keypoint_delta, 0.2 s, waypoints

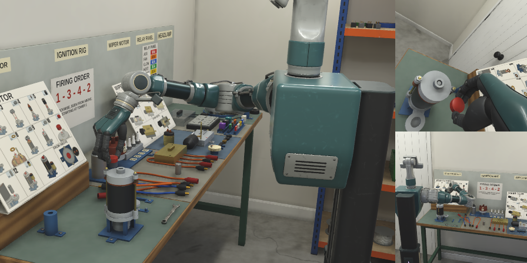R -225 451 1253, -2 100 2, -61 0 -79, 23, tips 15 28 124, 24 68 125, 6 65 125, -10 43 56, -22 42 50. Base. Camera 656, 1 28 96, 100 -4 0

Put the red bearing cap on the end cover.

R521478464492501485510501508t502517495i499490497m500492497r500499500l500500500 B500500500
